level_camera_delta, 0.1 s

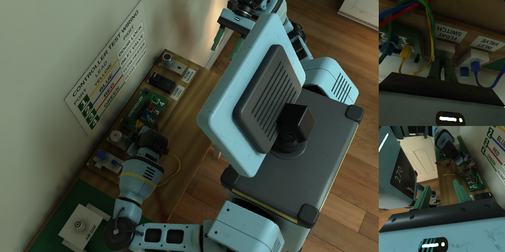R 115 1059 698, -42 52 -74, -86 1 50, 55. L -212 1356 496, -51 81 29, -49 1 -87, 13. Base. Camera 1421, 1 92 38, 100 -1 0

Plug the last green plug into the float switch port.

R499500500 L500514500499500499487 B500500500
